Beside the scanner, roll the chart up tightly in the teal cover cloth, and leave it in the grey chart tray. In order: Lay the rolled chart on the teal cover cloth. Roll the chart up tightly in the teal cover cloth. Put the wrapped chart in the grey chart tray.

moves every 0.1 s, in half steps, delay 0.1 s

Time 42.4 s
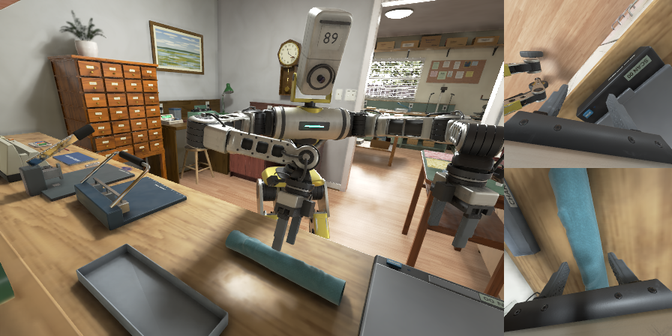C519 R522592365479593471554536576072e468531408 L613574361500600500491500400072e651523423

R490548485
R492536489
R495520493500500500497
hold
hold
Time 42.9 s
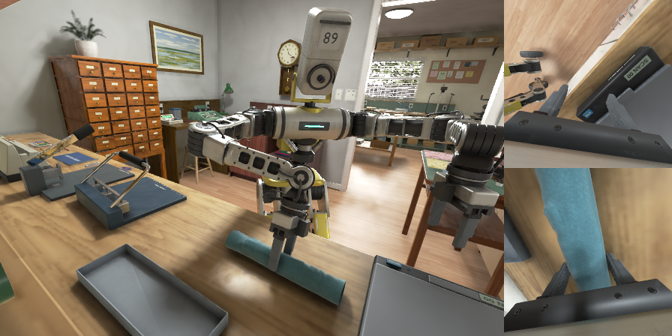C519 R520600362479593471554536576066e468535408 L613574361500600500491500400072e651523423

R500500500499500498497
hold
R500500500500500500497
hold
R500500500500500500497
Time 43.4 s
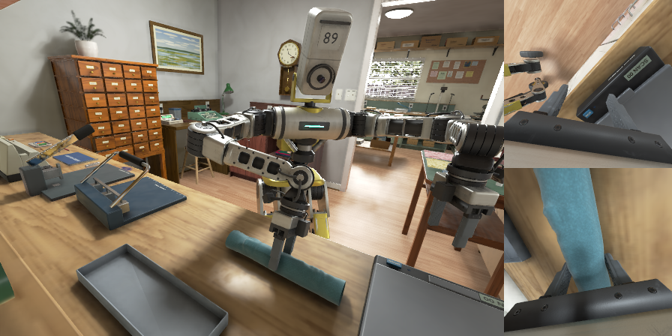C519 R521600362479593471554536576060e468535408 L613574361500600500491500400072e651523423

hold
R500500500500500500497
hold
R500500500500500500497
hold
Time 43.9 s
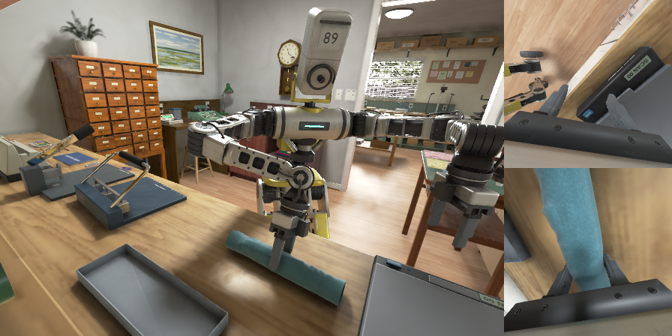C519 R520600362479593471554536576051e468535409 L613574361500600500491500400072e651523423

R500500500500500500497
hold
R500500500500500500497
hold
R500500500500500500497
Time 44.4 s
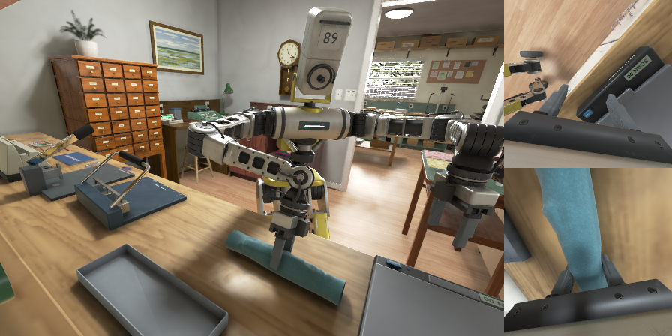C519 R520600362479593471554536576045e468535409 L613574361500600500491500400072e651523423

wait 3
R500480500
R497460500
R487448495
R471446491502500499500e479470512 Le500500500
R450448481503500498500
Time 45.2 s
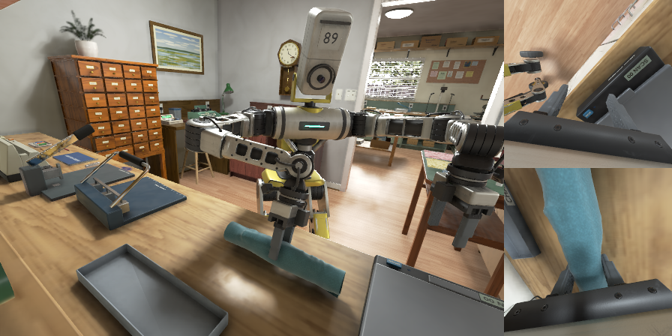C519 R519591362480593471554536576045e466532409 L613574361500600500491500400072e651523423

R433456474505498497500
R420470470505498497500
R414484468506500498500
R408492467506500498500
R407496465505500497500
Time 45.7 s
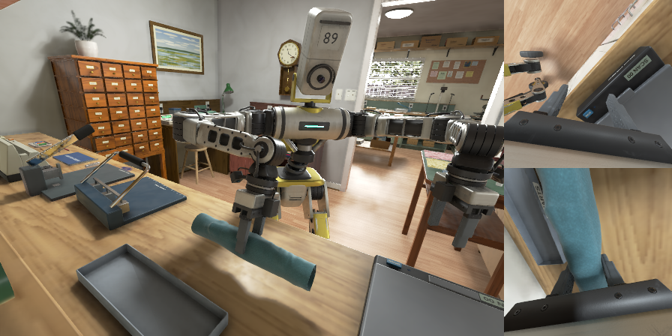C519 R495583353483596476555529578046e454528418 L613574361500600500491500400072e651523423

R407500465507500495500e478500521
R407502465507498495500e484494516
R407500465505498497500
R405500466505500497500
R411504467505500497500
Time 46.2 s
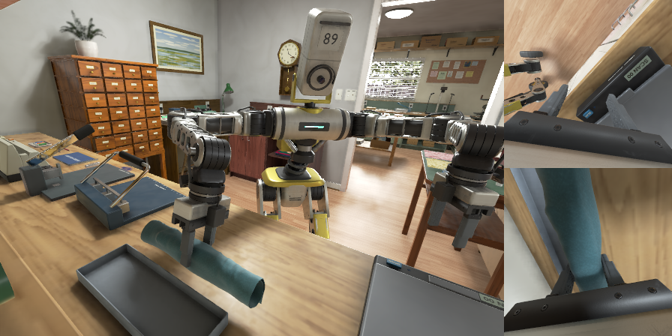C519 R469583344487597482555522580046e450528421 L613574361500600500491500400072e651523423

R418506470503498498500
R424510473503498498500
R430514474503500498500
R445512478
R460510484503500500500
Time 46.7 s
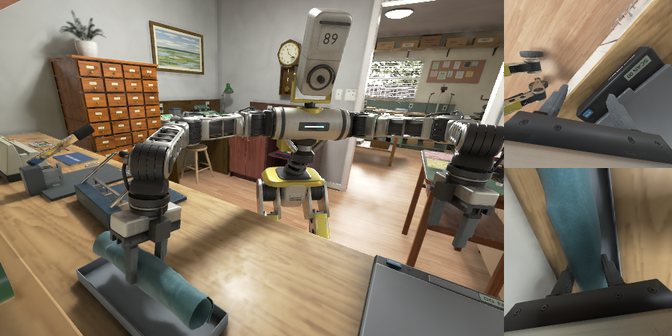C519 R450586337490598485555518581046e455531417 L613574361500600500491500400072e651523423

R480504492
R495500496
R500498500498500501500
hold
hold
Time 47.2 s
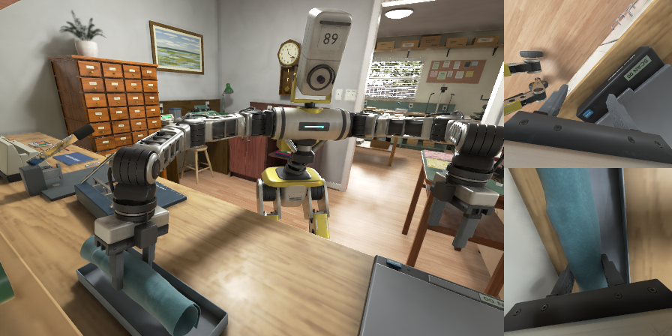C519 R447587336490598486555517582046e457531416 L613574361500600500491500400072e651523423

hold
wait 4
R497516495497500502500
R494532495493500505500
R497534500
R502526506
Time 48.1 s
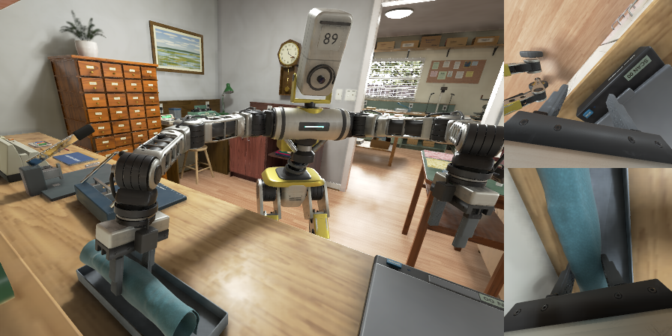C519 R446591335488598483555521581046e456533417 L613574361500600500491500400072e651523423

R509520513
R512516516503500498500e490498507
R510516517505500497500
R512516516505500494500
R512518516508500494500
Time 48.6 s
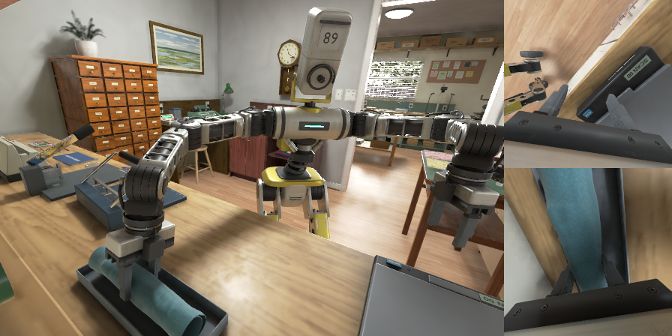C519 R449596339490598485555518581046e453534419 L613574361500600500491500400072e651523423

R510516515508500494500
R506508508505500497500
R502502503
hold
hold
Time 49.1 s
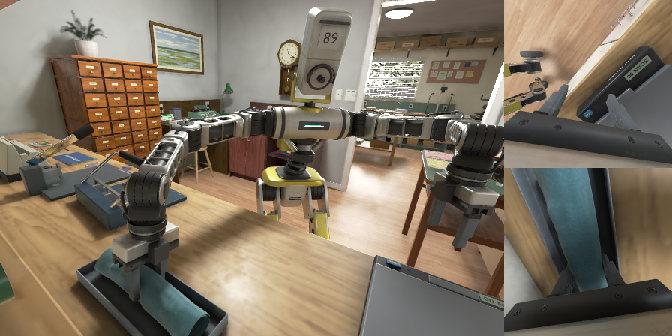C519 R450599341493599489556513582046e453535419 L613574361500600500491500400072e651523423

hold
R499500498500500500511
R498498497
R499484498
R501468502
R502456503
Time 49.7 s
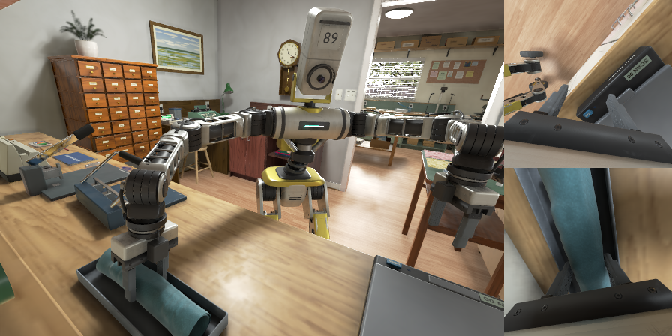C519 R450596341493599489556513582057e453534419 L613574361500600500491500400072e651523423

R503452505
R504446509
R508438514500500500533
R513428518
R515422521e488464514
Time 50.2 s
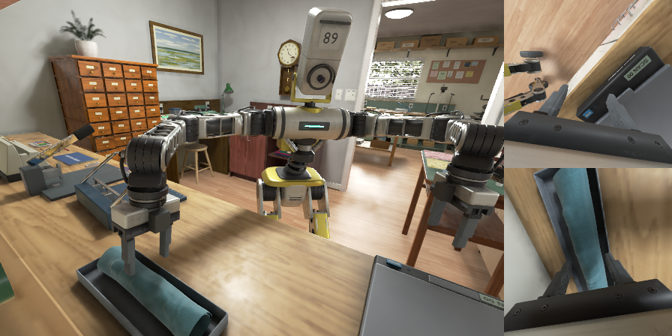C519 R452581343493599489556513582078e451530421 L613574361500600500491500400072e651523423

R516422523
R515428524
R511446519
R508462511
R505480507
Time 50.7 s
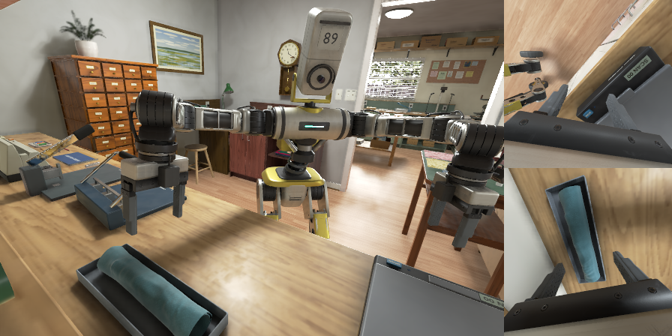C519 R456562349493599489556513582090e448522425 L613574361500600500491500400072e651523423

hold
hold
hold
hold
hold
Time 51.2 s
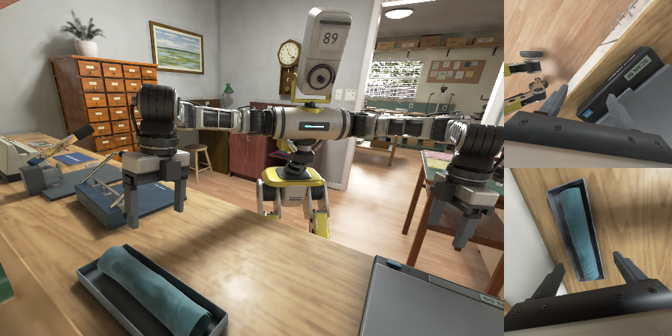C519 R456562350493599489556513582090e448521425 L613574361500600500491500400072e651523423

hold
hold
hold
hold
hold
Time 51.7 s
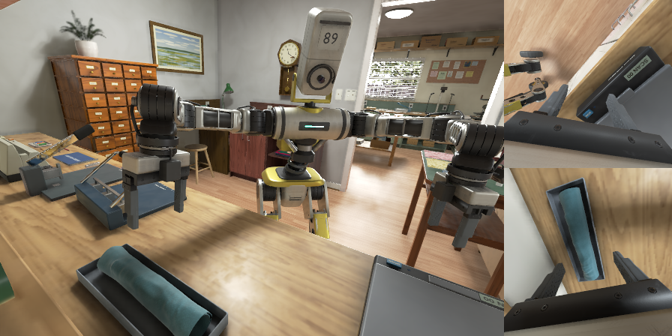C519 R456562350493599489556513582090e448521425 L613574361500600500491500400072e651523423

done
